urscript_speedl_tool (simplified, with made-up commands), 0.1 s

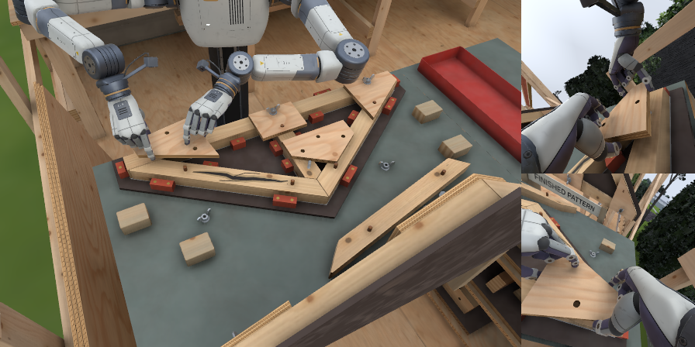R -278 721 635, 16 99 5, 30 0 -95, 46, tips 15 5 125, 15 88 126, 6 45 62, -10 42 56, -22 42 51. L -164 724 660, -29 82 -49, 42 57 70, 32, tips 15 -14 124, 15 -79 125, 6 -44 74, -10 -40 66, -21 -39 60. Camera 817, 1 80 60, 100 -1 0

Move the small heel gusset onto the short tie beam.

right: speedl(in_tool([0.128, -0.001, 0.019, 0.14, -0.03, -0.72]), a=5)
right: rq_move(174)
right: set_thumb([0.000, 0.000, 0.000])
right: set_index([0.000, 0.000, 0.000])
right: set_middle([0.000, 0.000, 0.000])
right: set_ring([-0.009, 0.011, -0.011])
right: set_little([0.000, 0.000, 0.000])
left: speedl(in_tool([-0.028, 0.134, -0.093, 0.00, -0.43, -0.62]), a=5)
left: rq_move(170)
left: set_thumb([0.000, 0.000, 0.000])
left: set_index([0.000, 0.000, 0.000])
left: set_middle([0.000, 0.000, 0.000])
left: set_ring([0.000, 0.000, 0.000])
left: set_little([0.000, 0.000, 0.000])
